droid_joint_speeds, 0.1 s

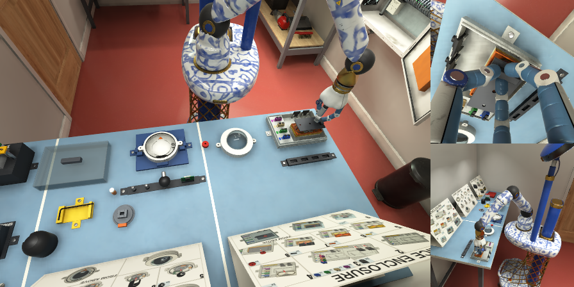R joints -68 39 -9 98 7 43 43, 300 430 922, 2 0 -100, 97 22 2, 7, tips 0 -11 145, 11 6 146, -11 5 146. Torso joints 583. Base. Camera 846 -11 1542, -55 4 -84, -1 100 6

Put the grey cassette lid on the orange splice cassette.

[-0.04, -0.06, -0.03, 0.12, 0.01, -0.14, 0.08, 0.97, 0.000, 0.000, 0.000, 0.000, 0.000, 0.000, 0.000, 0.000, 0.000, 0.000, 0.000, 0.000, 0.00]
